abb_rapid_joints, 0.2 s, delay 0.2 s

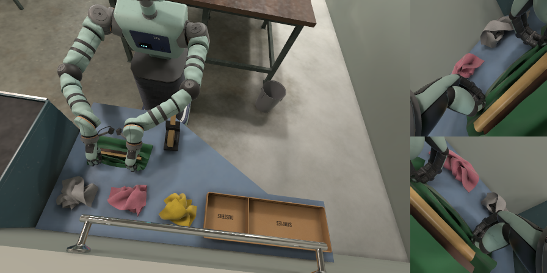R joints 83 35 -52 65 65 -79 69, 734 -124 11, 0 0 -100, 100 0 0, 0, tips 14 37 101, 18 48 103, 4 49 102. L joints 98 27 -78 55 74 -70 80, 734 34 11, 1 0 -100, -100 -1 -1, 0, tips 14 -38 101, 18 -48 104, 3 -48 103. Torso joints 119. Base. Camera 961 297 875, -44 5 -90, -12 99 11
T_ROB_R: MoveAbsJ [83.0,35.2,-52.4,65.3,64.7,-79.1,69.2], vmax, fine, tool0;
T_ROB_R: g_MoveTo 0.0;
T_ROB_R: Set_thumb [13.8,37.5,100.9];
T_ROB_R: Set_index [17.9,48.4,103.3];
T_ROB_R: Set_middle [3.5,49.2,102.5];
T_ROB_L: MoveAbsJ [98.3,26.8,-77.5,55.1,74.3,-69.5,79.7], vmax, fine, tool0;
T_ROB_L: g_MoveTo 0.0;
T_ROB_L: Set_thumb [14.1,-37.9,101.1];
T_ROB_L: Set_index [17.9,-48.2,103.8];
T_ROB_L: Set_middle [3.3,-48.2,103.4];
Set_torso [118.8];
Set_base [0.0,0.0,0.0];

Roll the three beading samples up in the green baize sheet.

T_ROB_R: MoveAbsJ [82.5,35.5,-52.5,66.3,64.8,-79.6,69.9], vmax, fine, tool0;
T_ROB_R: Set_thumb [15.0,51.1,95.0];
T_ROB_R: Set_index [16.8,36.0,99.1];
T_ROB_R: Set_middle [3.5,45.9,102.2];
T_ROB_L: MoveAbsJ [98.0,27.3,-77.7,56.5,74.2,-70.2,80.6], vmax, fine, tool0;
T_ROB_L: Set_thumb [15.2,-50.9,95.0];
T_ROB_L: Set_index [16.8,-35.8,98.8];
T_ROB_L: Set_middle [3.7,-42.8,101.6];
Set_base [-0.1,0.0,0.0];
